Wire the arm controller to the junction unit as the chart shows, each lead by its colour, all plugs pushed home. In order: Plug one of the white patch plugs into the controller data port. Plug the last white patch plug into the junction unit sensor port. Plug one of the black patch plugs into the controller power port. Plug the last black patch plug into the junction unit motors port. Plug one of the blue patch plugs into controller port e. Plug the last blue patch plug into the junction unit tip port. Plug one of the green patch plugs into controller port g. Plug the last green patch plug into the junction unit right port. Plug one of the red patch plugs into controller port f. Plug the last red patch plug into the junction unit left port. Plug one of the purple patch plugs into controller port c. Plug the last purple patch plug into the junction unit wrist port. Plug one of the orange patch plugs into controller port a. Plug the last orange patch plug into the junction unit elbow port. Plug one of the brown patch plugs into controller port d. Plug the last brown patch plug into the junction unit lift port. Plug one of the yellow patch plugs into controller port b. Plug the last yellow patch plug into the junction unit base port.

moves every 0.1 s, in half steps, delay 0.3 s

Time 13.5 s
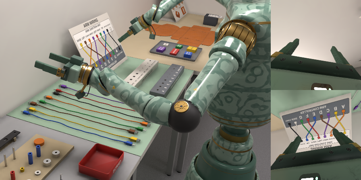C527 R493632659433570526463500407110e587557672 L432601501405478522482481404110e540613442

L572546625435562517500e471486519
L579556605436562520500e470484520
L581566582436560520500e471482519
L582570560436560520500e473480520
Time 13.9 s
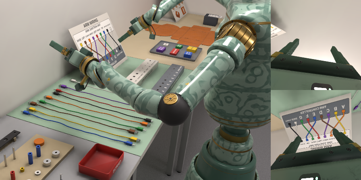C527 R493632659433570526463500407110e587557672 L444607539434494575447433448110e532609447

L577576534436558520500e473478520
L571576512435556522500
L559574491436554520500
L546568471439550520500
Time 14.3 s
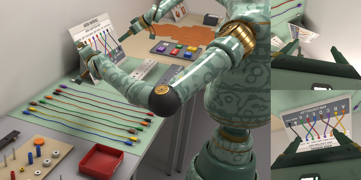C527 R493632659433570526463500407110e587557672 L461622555470529591450414511110e526605451

L536560457440548518500
L527550446444544516500e477466515
L516540437447540515500e481468513
L505532432448538514500e485478514
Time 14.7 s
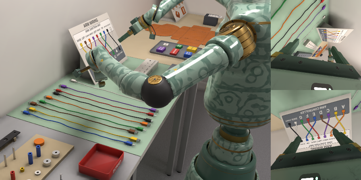C527 R493632659433570526463500407110e587557672 L472636553493563578474424559110e522601454

L501522431451534513500e485478514
L494512434456530513500e487476511
L490506439461526509500
L490500443465522507500
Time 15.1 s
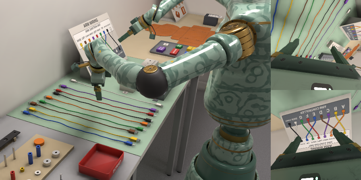C527 R493632659433570526463500407110e587557672 L475646540504589546505454589110e518596457

L490496453470520508500
L491494461475516507500
L492494470479512505500
L494496478486508502500
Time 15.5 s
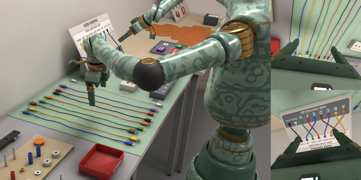C527 R494632659433570526464500407110e587557672 L473648526503599517526483595110e516591458

L497498488492504501500
L499498494
hold
L501498498
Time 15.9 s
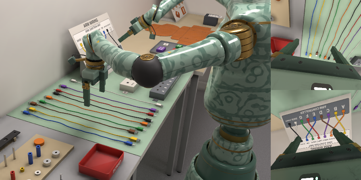C527 R493632659433570526464500407110e587557672 L471647518500600501536499593110e515589460

hold
L502500501500500500497
L510502507500500497500
L521506515498500493488
L539512531495500489500
L556518546495498484489
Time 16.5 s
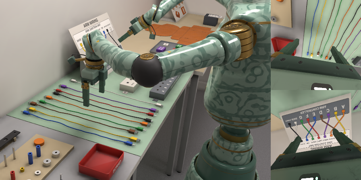C527 R493632659433570526464500407110e587557672 L471647518500600500536500593110e515589460

L570522556492498477500
L577524564491500476489
L582526567491500476500
L583526566492498474489
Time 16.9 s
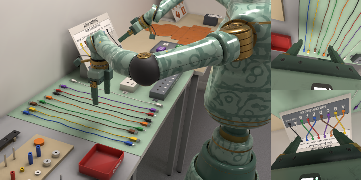C527 R493632659433570526463500407110e587557672 L479649525509600497536500593087e513590464

L582524565492498474500
L580524566492500474489
L582524567492500474500
L582524567492498474489
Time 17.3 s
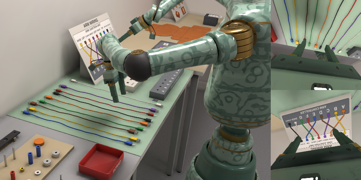C527 R493632659433570526463500407110e587557672 L497655539527596490535500594065e509593478

L581524569492498474500
L580524566492498474490
L579522565491498476500
L574522562492500477494
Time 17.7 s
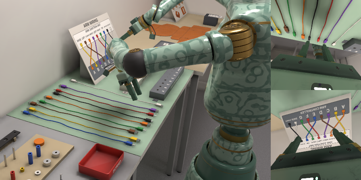C527 R493632659433570526463500407110e587557672 L518662556548586483534500594043e509600499

L559516551496500482500
L544512537497498488500
L525508521498498493500
L510504507
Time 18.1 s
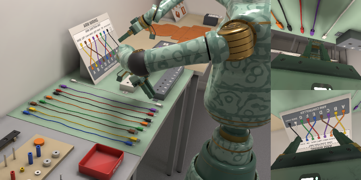C527 R494632659433570526463500407110e587557672 L534667571563574477534500594027e514606516

L503500500
L501498498500500500500
L500498500
hold
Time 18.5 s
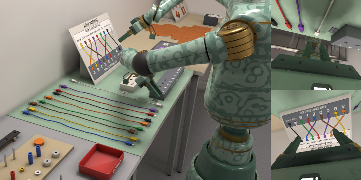C527 R493632659433570526464500407110e587557672 L539669575566571477533500594027e516608519

L500500500
L500508497500504500500
L500520497501508498500
L498532496501510498500
